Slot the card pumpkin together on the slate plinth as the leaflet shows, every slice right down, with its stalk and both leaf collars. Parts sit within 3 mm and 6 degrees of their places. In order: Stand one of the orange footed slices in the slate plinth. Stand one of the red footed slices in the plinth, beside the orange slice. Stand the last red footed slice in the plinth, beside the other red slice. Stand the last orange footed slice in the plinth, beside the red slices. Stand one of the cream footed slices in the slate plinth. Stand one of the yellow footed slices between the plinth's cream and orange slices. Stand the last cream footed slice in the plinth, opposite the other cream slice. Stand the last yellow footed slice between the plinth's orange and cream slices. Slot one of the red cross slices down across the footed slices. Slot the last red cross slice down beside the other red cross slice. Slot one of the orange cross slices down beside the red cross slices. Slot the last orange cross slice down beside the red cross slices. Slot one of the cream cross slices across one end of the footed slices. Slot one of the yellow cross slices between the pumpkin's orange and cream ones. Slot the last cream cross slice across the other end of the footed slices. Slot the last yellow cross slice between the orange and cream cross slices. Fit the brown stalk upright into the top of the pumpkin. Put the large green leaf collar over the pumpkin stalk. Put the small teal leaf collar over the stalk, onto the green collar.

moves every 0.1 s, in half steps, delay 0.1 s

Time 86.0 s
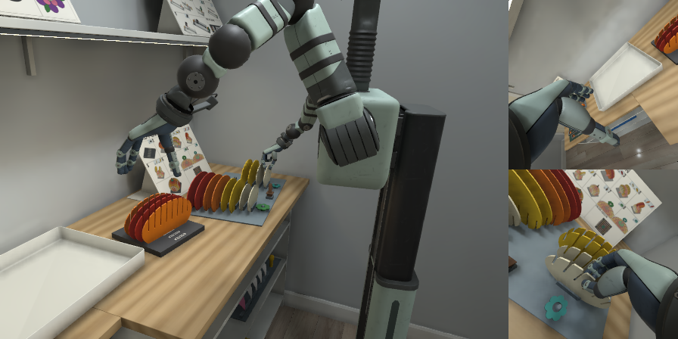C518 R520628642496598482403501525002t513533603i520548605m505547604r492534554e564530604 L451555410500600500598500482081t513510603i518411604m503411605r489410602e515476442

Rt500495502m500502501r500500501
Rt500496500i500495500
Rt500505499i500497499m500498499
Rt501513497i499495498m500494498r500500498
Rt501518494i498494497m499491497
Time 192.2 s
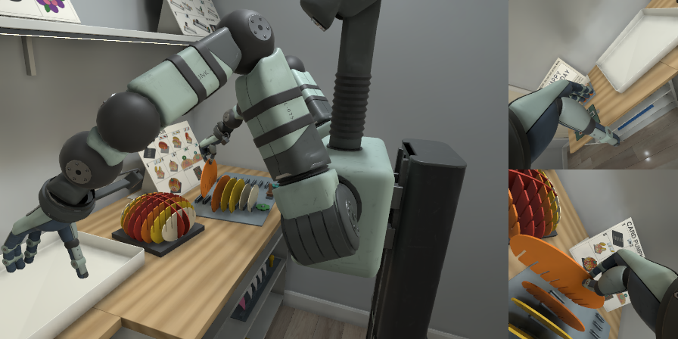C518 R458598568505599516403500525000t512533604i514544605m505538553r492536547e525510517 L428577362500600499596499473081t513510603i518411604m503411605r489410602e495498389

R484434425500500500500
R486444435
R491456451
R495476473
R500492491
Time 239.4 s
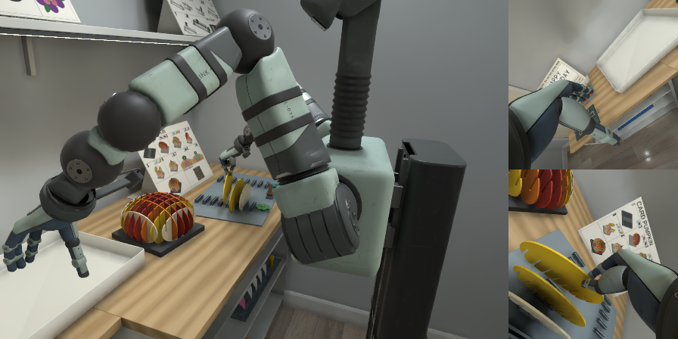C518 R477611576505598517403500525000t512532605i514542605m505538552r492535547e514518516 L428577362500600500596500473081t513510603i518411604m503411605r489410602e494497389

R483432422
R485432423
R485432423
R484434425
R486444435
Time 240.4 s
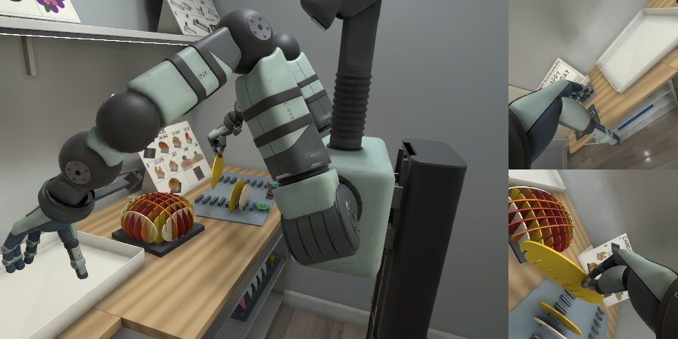C518 R470588549505598517403500526000t512532605i514543605m505538552r492536547e516500487 L428577362500600500596499473081t513510603i518411604m503411605r489410602e494497389

hold
hold
R482498487500490500500
R461498476500478500500
R440498463498466499500e479516507
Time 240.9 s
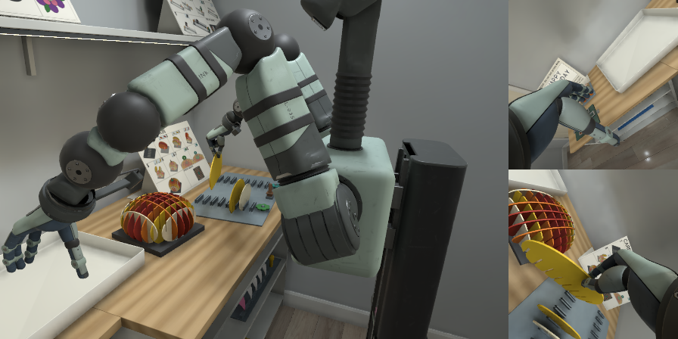C518 R467588548504599517402501521000t513533605i514543605m505538552r492536547e515500487 L428577362500600500596500473081t513510603i518411604m503411605r489410602e494497389

R424498455498456499500
R413498450500452500500
R413498450500450500500
R413498450498450499500
R412498447497450501500
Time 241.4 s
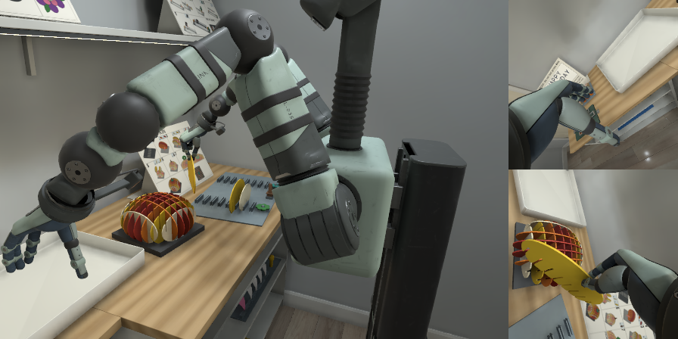C518 R443588535498599516403502476000t513533605i514544606m505538552r492536547e508507492 L427577362500600500596500473081t513510603i518411604m503411605r489410602e494497389

R413498446499450502500
R417498443500450500500
R423498435500450500500
R429498427500450500500
R443500425500454500500t504512495
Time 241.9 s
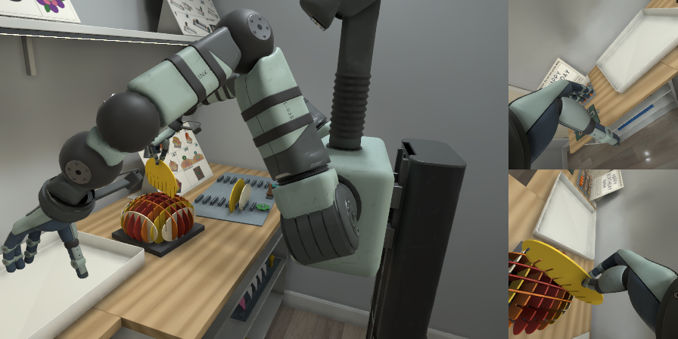C518 R423588520493599513421503438000t513533605i514544606m505538552r492536547e501518499 L427577362500600500596500473081t513510603i518411604m503411605r489410602e494497389

R458506428500460500500
R476518450499474502500
R490526475
R500518491499498502500
R504506496
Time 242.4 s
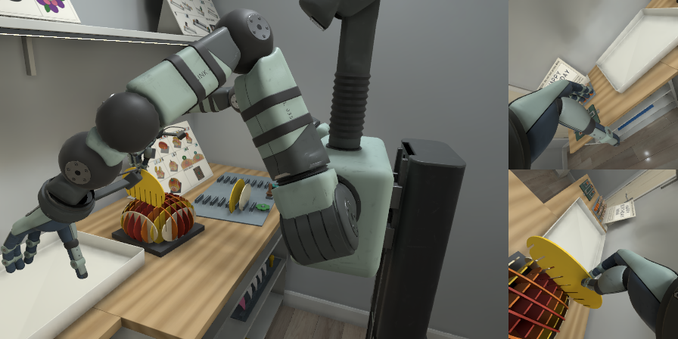C518 R414592508490599511439502421000t514533605i514544606m505538552r492536547e493532502 L427577362500600500596499473081t513510603i518411604m503411605r489410602e495497389

hold
hold
hold
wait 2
R504498500
hold
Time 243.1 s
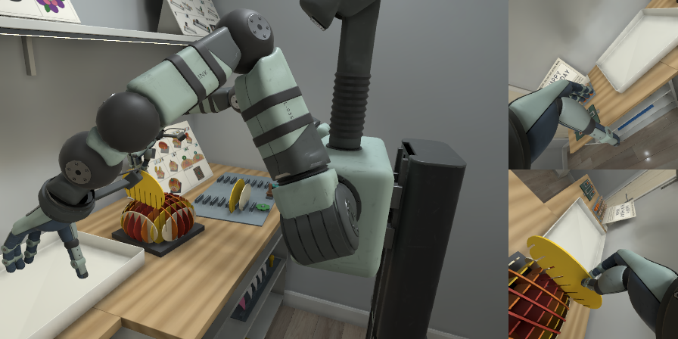C518 R414592508489599511439502421000t514533605i514544606m505538552r492536547e493531502 L427577362500600500596499473081t513510603i518411604m503411605r489410602e495497389

hold
hold
R504502500499490502500
R504504500497482501500
R505504503497482501500t502512496
R504502504498488504500
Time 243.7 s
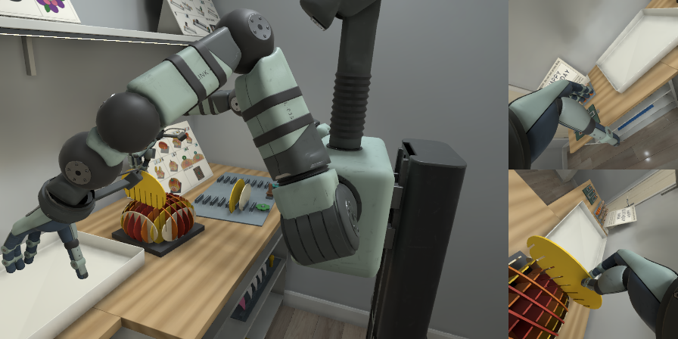C518 R414593508488599509445501416000t514533605i514544606m505538552r492536547e493538507 L428577362500600500596500473081t513510603i518411604m503411605r489410602e495497389

R504500500499494502500
hold
hold
hold
hold
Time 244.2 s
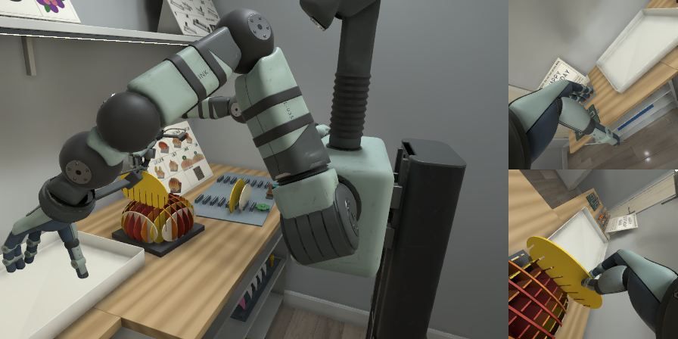C518 R414593508487599508449500414000t514533605i514544606m505538552r492536547e493539508 L428577362500600500596500473081t513510603i518411604m503411605r489410602e495497389

hold
R504504497
R504508496
R504512496
R504512497
R504518497
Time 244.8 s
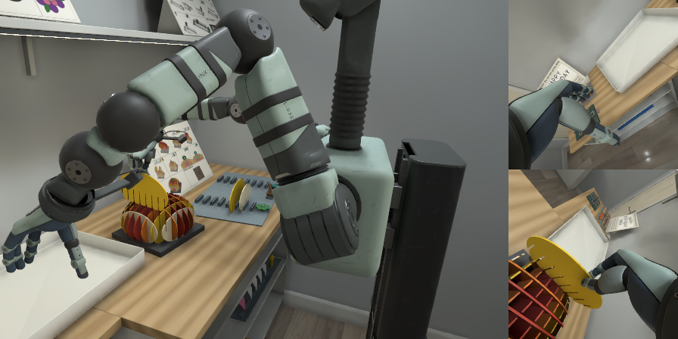C518 R414596508487599508449500414000t514533605i514544606m505538552r492536547e493540508 L428577362500600500596500473081t513510603i518411604m503411605r489410602e495497389

R504522497
R504524497
R505526498
R505528498
R504526497
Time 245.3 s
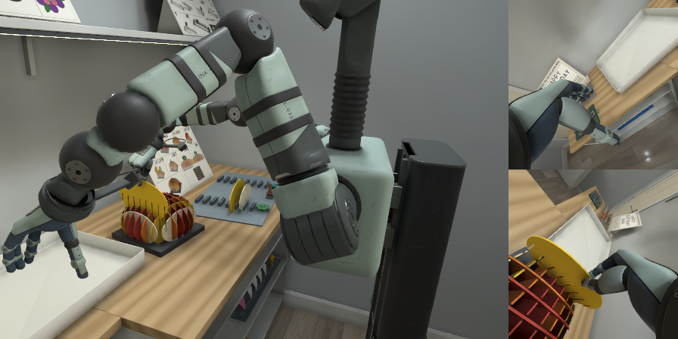C518 R414603508487599508449500414000t514533605i514544606m505538552r492536547e492542507 L428577362500600500596500473081t513510603i518411604m503411605r489410602e495497389

R504518497
R504510497
R505506498
hold
R504498497
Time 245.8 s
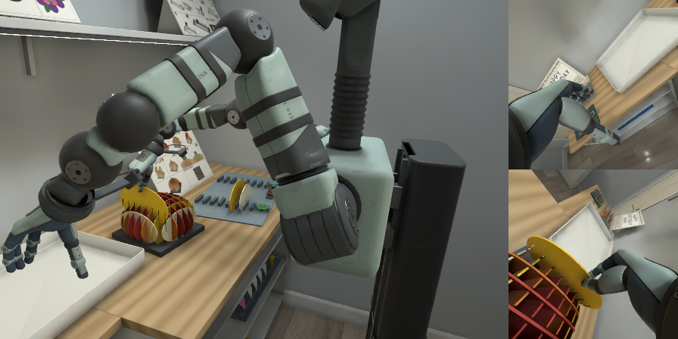C518 R414606508487599508449500414000t514533605i514544606m505538552r492536547e491543507 L428577362500600500596499473081t513510603i518411604m503411605r489410602e495497389

hold
hold
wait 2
R505502498
R505508498
R504510497
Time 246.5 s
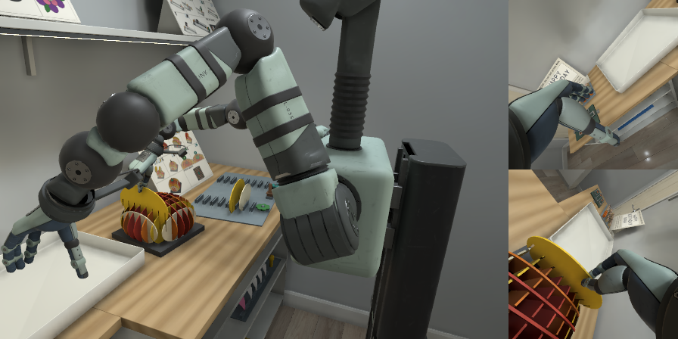C518 R414607508487599508449500414000t514533605i514544606m505538552r492536547e491544507 L428577362500600500596500473081t513510603i518411604m503411605r489410602e495497389

R504510497
R504510497
R504510497
R505508498
R505508498
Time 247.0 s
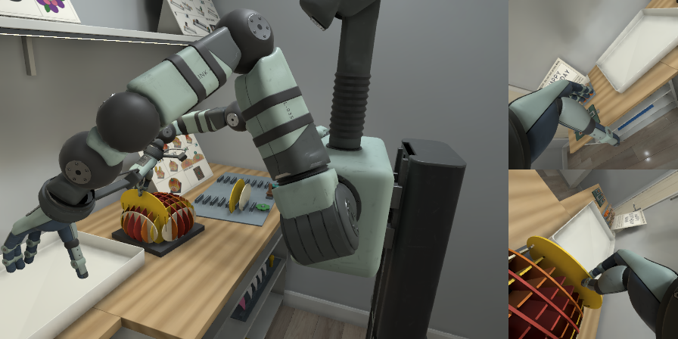C518 R414610508487599508449500414000t514533605i514544606m505538552r492536547e491545507 L427577362500600500596499473081t513510603i518411604m503411605r489410602e495497389

R504508497
R504510497
R504510497
R505510498
R504510500
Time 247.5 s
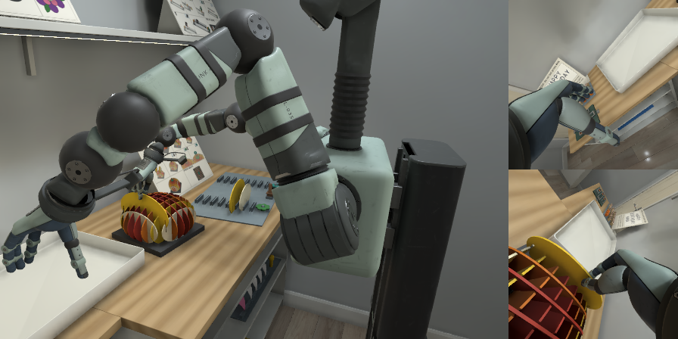C518 R414613508487599508449500414000t514533605i514544606m505538552r492536547e490547506 L427577362500600500596499473081t513510603i518411604m503411605r489410602e495497389

R503510499
R504508497
R504508497
R504510497
R505510498
